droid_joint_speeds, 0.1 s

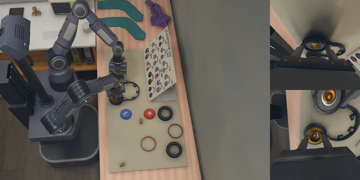R joints -33 40 -3 105 -19 46 121, 401 -6 56, -1 2 -100, 97 26 0, 47. L joints 19 35 22 110 -4 42 -96, 419 120 44, -7 -50 -87, 99 -14 0, 76. Torso joints 459. Base. Camera 441 -787 1706, 4 44 -90, 100 -8 1

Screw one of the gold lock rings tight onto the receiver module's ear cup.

[-0.40, 0.02, -0.52, 0.03, 0.43, -0.11, 1.55, 0.59, 0.00, 0.00, 0.00, 0.00, 0.00, 0.00, 0.00, 0.39, 0.000, 0.000, 0.000, 0.00]
